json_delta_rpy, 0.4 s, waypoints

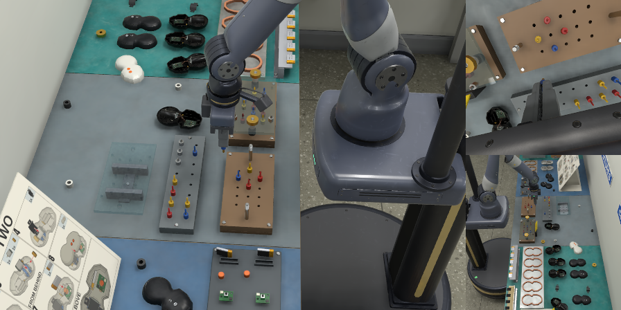R 375 80 915, 2 0 -100, 2 100 0, 2. Base. Camera 313 1020 1902, 3 -67 -74, -100 -5 0

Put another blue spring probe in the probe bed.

{"arm": {"position": {"x": -71.6, "y": 8.8, "z": -14.0}, "rotation": {"roll": 0.1, "pitch": 0.3, "yaw": 0.0}, "grip": 0.00}}
